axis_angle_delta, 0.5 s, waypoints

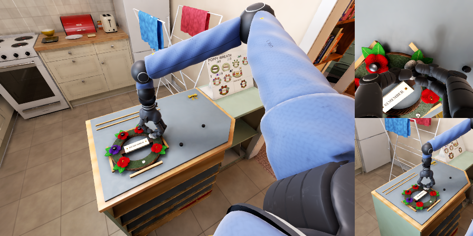R 684 -198 53, -2 0 -100, -72 -69 1, 5, tips 0 -15 158, 15 13 160, -15 13 159. Base. Camera 127 -45 683, 65 -35 -68, -48 -88 0

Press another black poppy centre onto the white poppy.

position: 0.0 0.0 -0.1; rotation: -0.24 0.96 0.15 0.2; gripper: 0.0; thumb: 0.0 0.9 -0.5; index: 0.0 -0.8 -0.3; middle: 0.0 -0.8 -0.3
base: 0.0 0.0 0.0
